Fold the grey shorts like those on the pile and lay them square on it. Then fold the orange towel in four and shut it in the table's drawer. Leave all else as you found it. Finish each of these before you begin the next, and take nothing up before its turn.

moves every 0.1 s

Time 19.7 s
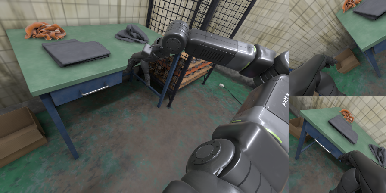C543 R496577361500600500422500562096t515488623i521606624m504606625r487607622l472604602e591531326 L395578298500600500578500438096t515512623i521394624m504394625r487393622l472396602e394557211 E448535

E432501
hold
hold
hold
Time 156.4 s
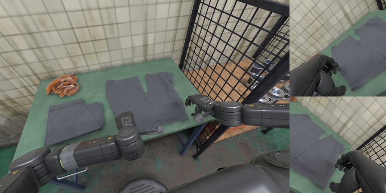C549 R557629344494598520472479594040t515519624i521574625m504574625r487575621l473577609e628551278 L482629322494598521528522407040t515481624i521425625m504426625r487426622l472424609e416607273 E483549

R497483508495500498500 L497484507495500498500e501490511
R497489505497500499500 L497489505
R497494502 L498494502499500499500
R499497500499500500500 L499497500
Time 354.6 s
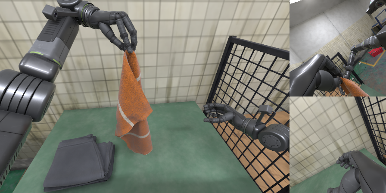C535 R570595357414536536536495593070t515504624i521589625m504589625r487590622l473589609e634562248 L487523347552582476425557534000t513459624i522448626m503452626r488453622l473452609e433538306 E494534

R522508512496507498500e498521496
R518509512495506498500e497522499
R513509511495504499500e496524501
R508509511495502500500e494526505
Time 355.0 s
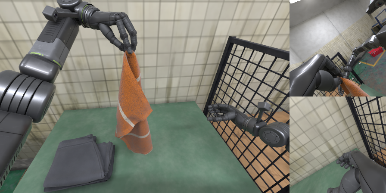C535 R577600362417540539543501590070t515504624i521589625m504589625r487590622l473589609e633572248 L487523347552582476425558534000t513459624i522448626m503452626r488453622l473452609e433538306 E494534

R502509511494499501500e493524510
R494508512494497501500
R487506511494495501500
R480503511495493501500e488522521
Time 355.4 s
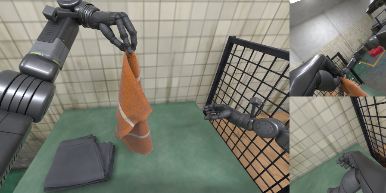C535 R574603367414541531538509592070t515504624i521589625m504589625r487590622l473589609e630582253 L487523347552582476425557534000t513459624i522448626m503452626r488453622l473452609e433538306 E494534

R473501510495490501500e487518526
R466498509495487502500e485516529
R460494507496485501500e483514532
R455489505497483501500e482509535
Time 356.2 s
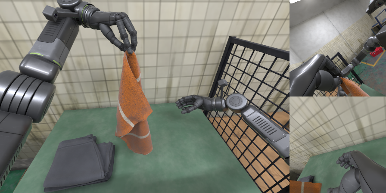C535 R541595369410541484490517598070t515504624i521589625m504589625r487590622l473589609e616589279 L487523346552582476425557534000t513459624i522448626m503452626r488453622l473452609e433538306 E494534

R456472492503478497500e480488535
R460471489503479497500e480485533
R464471487504479497500e480483531
R468471486504480496500e481481528
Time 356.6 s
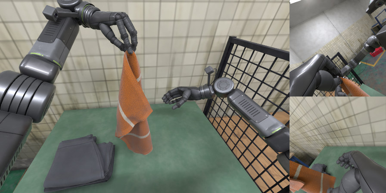C535 R527586364419546463465514593070t515504624i521589625m504589625r487590622l473589609e608584292 L487523346552582476425557534000t513459624i522448626m503452626r488453622l473452609e433538306 E494534

R471473486505481496500e481481526
R474475486505483496500e483480522
R479476486504485496500e485479519
R483478487504486496500e486481516
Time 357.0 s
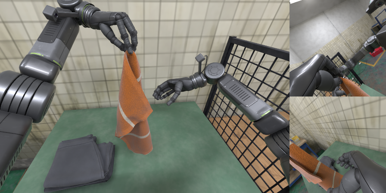C535 R517575358435554446442511581070t515504624i521589625m504589625r487590622l473589609e602575301 L487523346552582476425558534000t513459624i522448626m503452626r488453622l473452609e433538306 E494534

R485481488504488496500e487483514
R488484489504490497500e489486511
R491487491503492497500e490489509
R493490492502494498500e493489507
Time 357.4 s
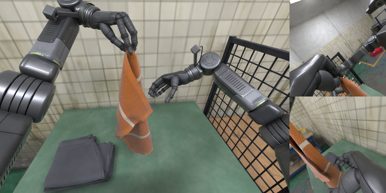C535 R513569354446559440432510572070t515504624i521589625m504589625r487590622l473589609e598569306 L487523346552582476425557534000t513459624i522448626m503452626r488453622l473452609e433538306 E494534

R494492494501496499500e495491505
R497495496501498499500e496495504
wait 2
R499499499500500500500
hold
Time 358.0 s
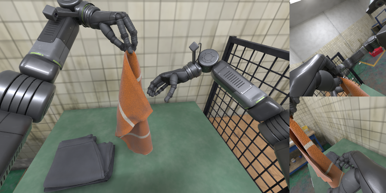C535 R512568353448560439430510570070t515504624i521589625m504589625r487590622l473589609e596567307 L487523346552582476425557534000t513459624i522448626m503452626r488453622l473452609e433538306 E494534

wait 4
R498500497t500505500i500497500m500496500r500496500l500498500
R496502495t500510500i500491500m500490500r500491500l500492500
R494505492t500513500i500488500m500488500r500488500l500490500
R493507490t500512500i500489500m500488500r500488500
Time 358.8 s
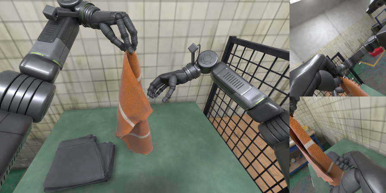C535 R511569352448560439430511570053t515513624i521581626m504581625r487582622l473581610e597568306 L487523346552582476425557534000t513459624i522448626m503452626r488453622l473452609e433538306 E494534

R492508490t500504500i500498500m500499500r500495500
R492507490t501516497i500492499m500496499r500496500l500497500
R491508490t500501500i500497500m500497500r500498500
R491508489t500507499i500494499m500496500
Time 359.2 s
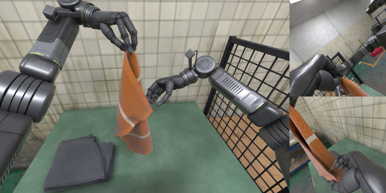C535 R508573348448560439430511570033t516526623i521573625m504575625r487575622l473577610e598570305 L487523346552582476425557534000t513459624i522448626m503452626r488453622l473452609e433538306 E494534

R491508490t501516496i500489498m500493499
R492508490t500497500i500501500m500499500
R492507490
R492507490t499487503m500503501
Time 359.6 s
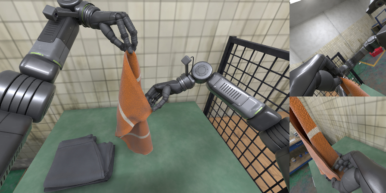C535 R505577345448560439430511570030t516526623i521571625m504572625r487574622l473576610e599573304 L487523346552582476425558534000t513459624i522448626m503452626r488453622l473452609e433538306 E494534

R493505492
R495504494
R497501496
hold
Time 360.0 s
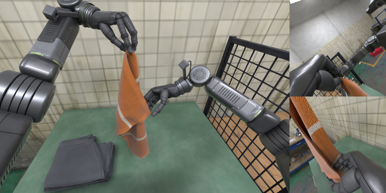C535 R503579343448560439430511570038t515520625i521573625m504573625r487574622l473576610e599574304 L487523346552582476425557534000t513459624i522448626m503452626r488453622l473452609e433538306 E494534

hold
hold
hold
hold
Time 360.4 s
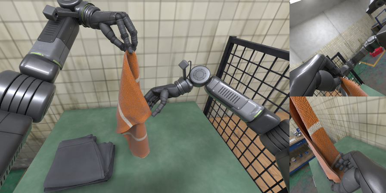C535 R503579343448560439430511570038t515520625i521573625m504573625r487574622l473576610e599574304 L487523346552582476425557534000t513459624i522448626m503452626r488453622l473452609e433538306 E494534

hold
hold
hold
hold
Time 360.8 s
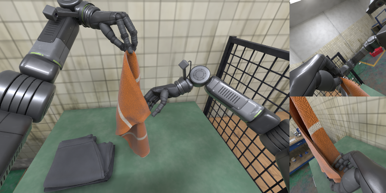C535 R503579343448560439430511570038t515520625i521573625m504573625r487574622l473576610e599574304 L487523346552582476425557534000t513459624i522448626m503452626r488453622l473452609e433538306 E494534

hold
hold
hold
hold
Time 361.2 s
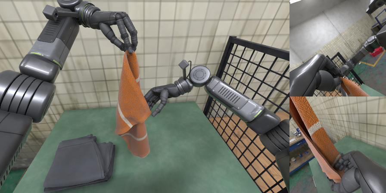C535 R503579343448560439430511570038t515520625i521573625m504573625r487574622l473576610e599574304 L487523346552582476425557534000t513459624i522448626m503452626r488453622l473452609e433538306 E494534

hold
hold
hold
hold
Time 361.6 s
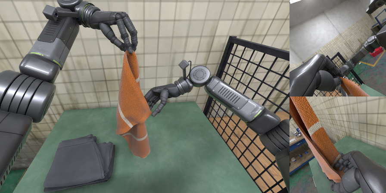C535 R503579343448560439430511570038t515520625i521573625m504573625r487574622l473576610e599574304 L487523346552582476425557534000t513459624i522448626m503452626r488453622l473452609e433538306 E494534

hold
hold
hold
hold
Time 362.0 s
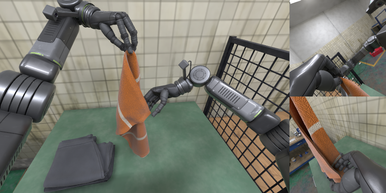C535 R503579343448560439430511570038t515520625i521573625m504573625r487574622l473576610e599574304 L487523346552582476425557534000t513459624i522448626m503452626r488453622l473452609e433538306 E494534

hold
hold
hold
hold
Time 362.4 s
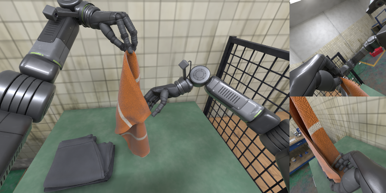C535 R503579343448560439430511570038t515520625i521573625m504573625r487574622l473576610e599574304 L487523346552582476425557534000t513459624i522448626m503452626r488453622l473452609e433538306 E494534

hold
hold
hold
hold
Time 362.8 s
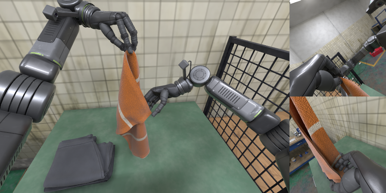C535 R503579343448560439430511570038t515520625i521573625m504573625r487574622l473576610e599574304 L487523346552582476425557534000t513459624i522448626m503452626r488453622l473452609e433538306 E494534

hold
hold
hold
hold
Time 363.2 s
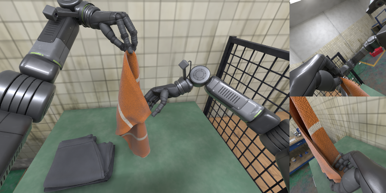C535 R503579343448560439430511570038t515520625i521573625m504573625r487574622l473576610e599574304 L487523346552582476425557534000t513459624i522448626m503452626r488453622l473452609e433538306 E494534

hold
hold
hold
hold
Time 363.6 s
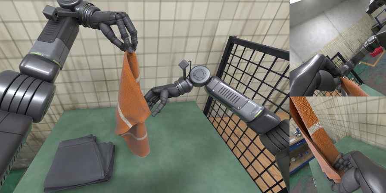C535 R503579343448560439430511570038t515520625i521573625m504573625r487574622l473576610e599574304 L487523346552582476425557534000t513459624i522448626m503452626r488453622l473452609e433538306 E494534

hold
hold
hold
hold
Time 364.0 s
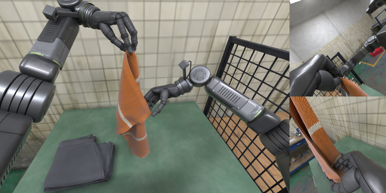C535 R503579343448560439430511570038t515520625i521573625m504573625r487574622l473576610e599574304 L487523346552582476425557534000t513459624i522448626m503452626r488453622l473452609e433538306 E494534

hold
hold
hold
hold
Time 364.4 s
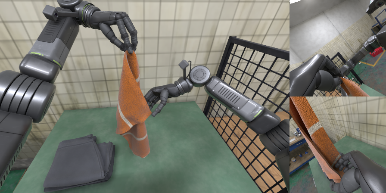C535 R503579343448560439430511570038t515520625i521573625m504573625r487574622l473576610e599574304 L487523346552582476425557534000t513459624i522448626m503452626r488453622l473452609e433538306 E494534

hold
hold
hold
hold
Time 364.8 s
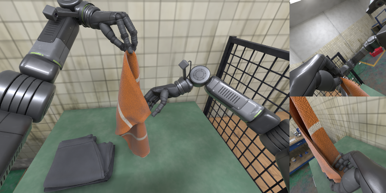C535 R503579343448560439430511570038t515520625i521573625m504573625r487574622l473576610e599574304 L487523346552582476425557534000t513459624i522448626m503452626r488453622l473452609e433538306 E494534

hold
hold
hold
hold
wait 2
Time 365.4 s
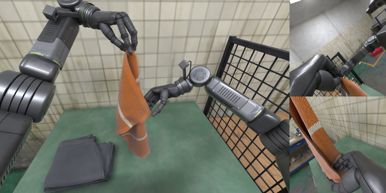C535 R503579343448560439430511570038t515520625i521573625m504573625r487574622l473576610e599574304 L487523346552582476425557534000t513459624i522448626m503452626r488453622l473452609e433538306 E494534

hold
hold
hold
hold
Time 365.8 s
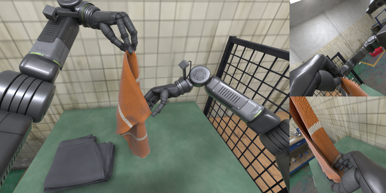C535 R503579343448560439430511570038t515520625i521573625m504573625r487574622l473576610e599574304 L487523346552582476425557534000t513459624i522448626m503452626r488453622l473452609e433538306 E494534

hold
hold
R498500498t500507500i500496500m500495500r500495500l500497500
R498501497
R498501497t500507500i500496500m500495500r500495500l500497500
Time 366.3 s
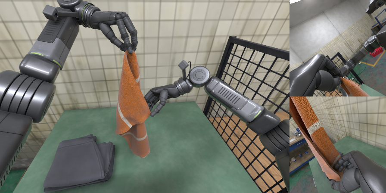C535 R503579342448560439430511570029t515526625i521570625m504569625r487570622l473574610e599574304 L487523346552582476425557534000t513459624i522448626m503452626r488453622l473452609e433538306 E494534

R498500497t500506500i500496500m500495500r500495500l500496500
R498500497t500505500i500496500m500495500r500495500l500496500
Rt500505500i500496500m500495500r500495500l500496500
Rt500505500i500496500m500495500r500495500l500495500
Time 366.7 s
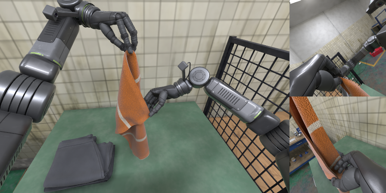C535 R502579342448560439430511570018t515532625i521566625m504563625r487564622l473569610e599574303 L487523346552582476425557534000t513459624i522448626m503452626r488453622l473452609e433538306 E494534

Rt500505500i500496500m500495500r500495500l500495500
Rt500505500i500496500m500495500r500495500l500494500
Rt500505500i500496500m500495500r500494500l500494500
Rt500505500i500496500m500495500r500494500l500494500
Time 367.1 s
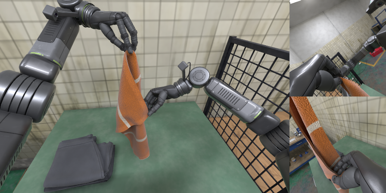C535 R502579342448560439430511570006t515538625i521561625m504557625r487558622l472562610e599574303 L487523346552582476425557534000t513459624i522448626m503452626r488453622l473452609e433538306 E494534

Rt500505500i500495500m500495500r500494500l500494500
Rt500506500i500495500m500495500r500494500l500494500
Rt500507500i500495500m500495500r500494500l500494500
Ri500494500m500494499r500494500l500494499
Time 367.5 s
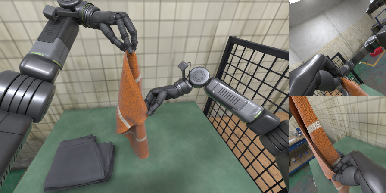C535 R502579342448560439430511570000t515540626i521557626m504554626r487551622l472555610e599574303 L487523346552582476425557534000t513459624i522448626m503452626r488453622l473452609e433538306 E494534

Rt500507499i500493500m500493499l500494499
Rt500503499i500492499
Rt500504498i500491497
Rt502523493i499489496m501493496
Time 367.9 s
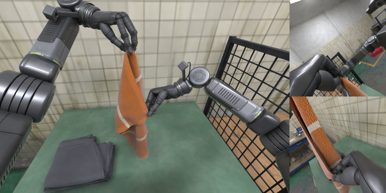C535 R502579342448560439430511570000t515537627i522552626m504550627r487547622l472550609e599574303 L487523346552582476425557534000t513459624i522448626m503452626r488453622l473452609e433538306 E494534

Rt504538484i498483492m501490494
Rt506549475i497477489m501487492
Ri497476488
B500500499
